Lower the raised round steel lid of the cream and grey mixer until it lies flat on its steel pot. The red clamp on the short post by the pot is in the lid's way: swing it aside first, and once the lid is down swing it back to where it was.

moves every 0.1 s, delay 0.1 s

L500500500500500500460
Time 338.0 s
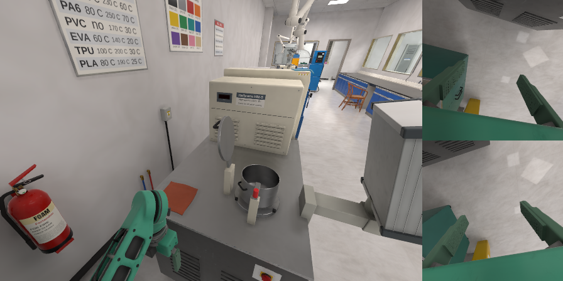C528 R550651254500600500592500461104e536619165 L460651321500600500592500461104e435611233 E523528

L495493500502501499460
Re500499500 L487483500504503497460e494506495
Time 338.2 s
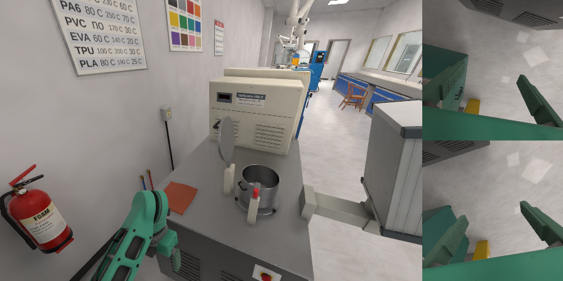C528 R550651254500600500592500461104e536619165 L460650321500600501592500461104e434611232 E523528

L477473501507506495500
L471467501510508493460
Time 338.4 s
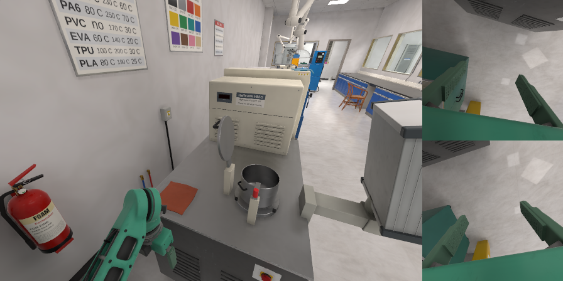C528 R550650254500600500592500461104e536618165 L457646321503600504591499459095e434611231 E523528

L468463502513510492460
L468464501514510491464
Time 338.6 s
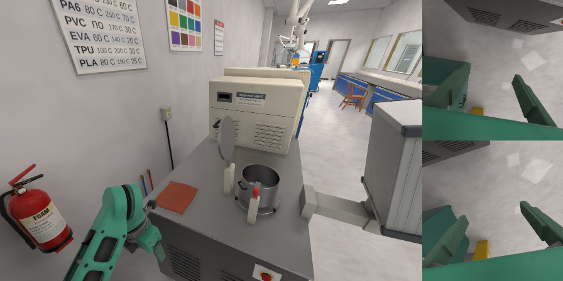C528 R550650254500600500592500461104e536618165 L451638321509599512588498453078e431611229 E523528

L468467501514510491500
L467468501514510491500
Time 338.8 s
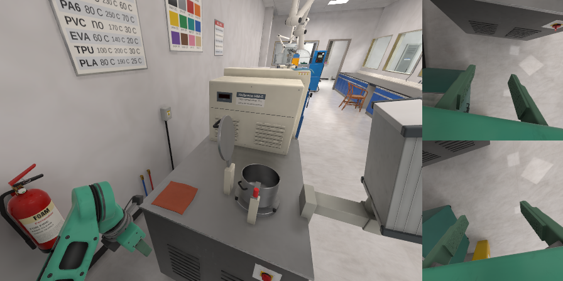C528 R550650254500600500592500461104e536618165 L443629322518596523583498445055e427613223 E523528

L465470501513510491500
L462471500513510492500
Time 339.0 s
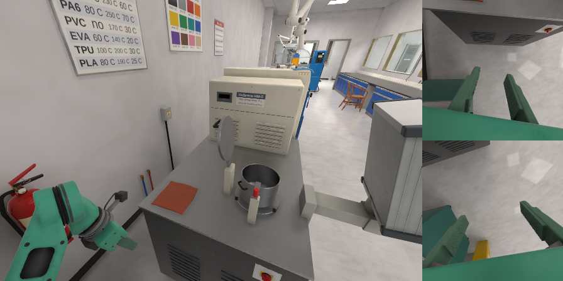C528 R550650254500600500592500461104e536618165 L437625322524593529580498440046e426613222 E523528

L464475500511509493500
L468481499508506495500
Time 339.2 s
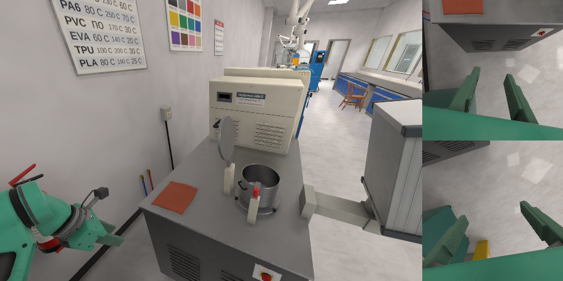C528 R550650254500600500592500461104e536618165 L428618322533587536575499433046e423614221 E523528

L479488500505503497500
L490495500
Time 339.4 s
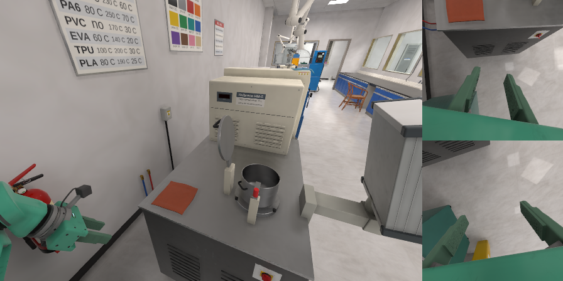C528 R550650254500600500592500461104e536618165 L424615322536585538573500432046e422613221 E523528

L498499500
hold
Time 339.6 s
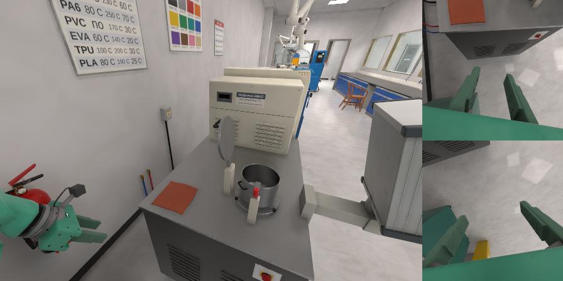C528 R550650254500600500592500461104e536618165 L422615322536585539573500431046e421613221 E523528

hold
B500500499
B502501493
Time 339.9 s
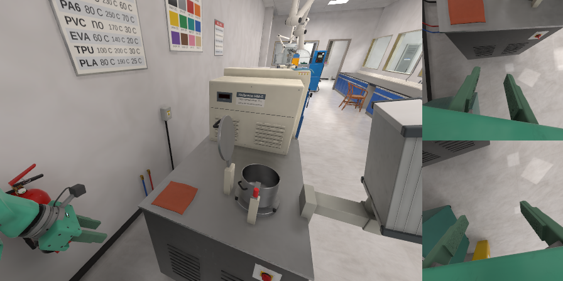C528 R550650254500600500592500461104e536618165 L422615322536585539573500431046e421613221 E523528

B506501483
B510502471
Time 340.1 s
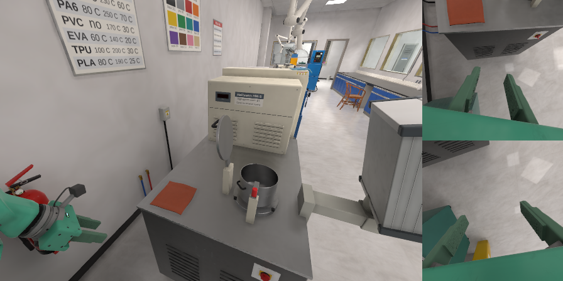C528 R549650254500600500592500461104e536618165 L422615321536585539573500431046e421613221 E523528

B514502460
B518503451
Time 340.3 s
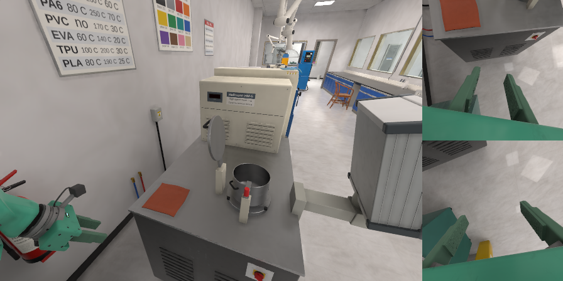C528 R550650254500600500592500461104e536618165 L422615322536585539573500431046e421613221 E523528

B521504442
B523504434
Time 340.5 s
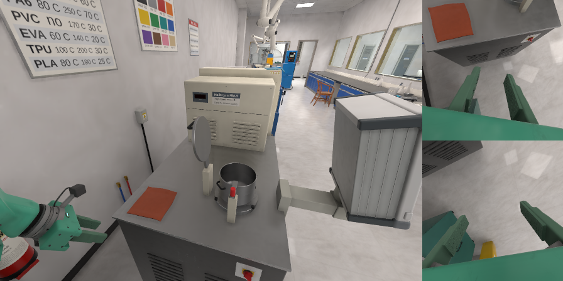C528 R550650254500600500592500461104e536618165 L422615322536585539573500431046e421613221 E523528

B525504428
B527504424
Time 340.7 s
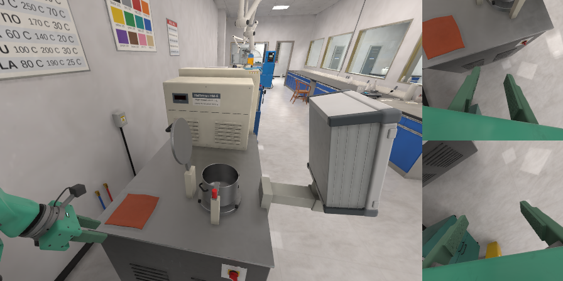C528 R549650254500600500592500461104e536618165 L422615322536585539573500431046e420613218 E523528

B528504422
B528504421
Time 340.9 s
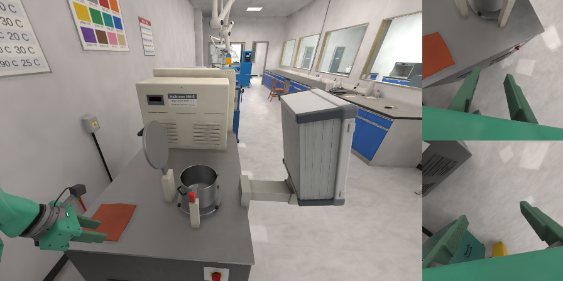C528 R550650254500600500592500461104e536618165 L422615322536585539573500431046e421613221 E523528

B527504422
B526503426
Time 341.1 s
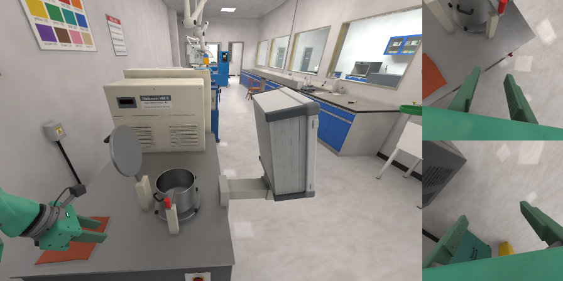C528 R550650254500600500592500461104e536618165 L422615322536585539573500431046e421613221 E523528

B525503430
B522503436
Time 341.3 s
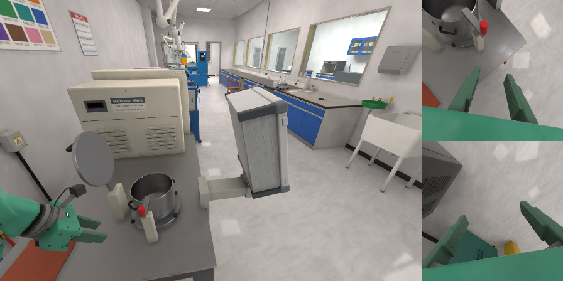C528 R550650254500600500592500461104e536618165 L422615322536585539573500431046e421613221 E523528

B520503444
B517503453
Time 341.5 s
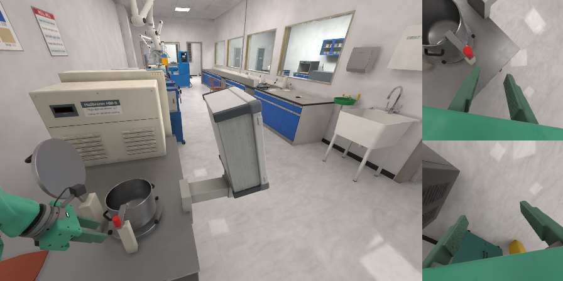C528 R550650254500600500592500461104e536618165 L422615322536585539573500431046e421613221 E523528

B513503462
B509502473
